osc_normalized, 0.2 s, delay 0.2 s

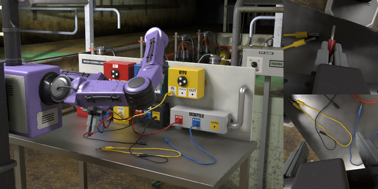R 398 -398 275, 8 20 -98, 94 -35 0, 94. L 307 -165 83, -36 -5 -93, -12 99 0, 13. Base. Camera -1007 -1205 610, 84 50 -22, 51 -86 0

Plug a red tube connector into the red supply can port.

[0.000, 0.000, 0.000, 0.000, 0.000, 0.000, -1.00, 0.101, 0.159, 0.224, -0.012, 0.030, 0.430, 1.00, 0.000, 0.000, 0.000]
